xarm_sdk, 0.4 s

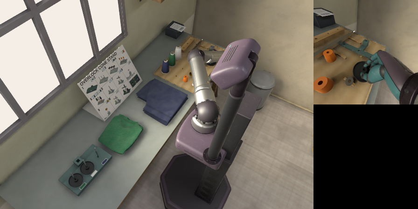R 296 -670 28, 42 6 -91, 16 -99 1, 7, tips 15 31 124, 16 63 126, 6 44 72, -10 40 64, -21 39 57. Base. Camera -130 773 1363, 33 -51 -79, -84 -54 1
arm.set_servo_cartesian([296.4, -670.2, 27.7, 179.5, -25.0, 9.5])
arm.set_gripper_position(60)
arm.move_thumb(15.1, 31.4, 124.3)
arm.move_index(15.7, 62.7, 125.6)
arm.move_middle(6.4, 43.7, 71.8)
arm.move_ring(-10.0, 40.1, 63.6)
arm.move_little(-21.4, 39.4, 57.3)
base.move(0.0, 0.0, 0.0)

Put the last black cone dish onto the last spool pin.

arm.set_servo_cartesian([296.6, -666.6, 50.1, 179.6, -25.0, 10.0])
arm.set_gripper_position(0)
arm.move_thumb(16.1, 48.4, 119.3)
arm.move_index(17.7, 45.7, 120.6)
arm.move_middle(6.5, 43.7, 67.1)
arm.move_ring(-9.9, 40.1, 59.1)
arm.move_little(-20.9, 39.6, 54.2)
base.move(0.0, -0.1, 0.0)
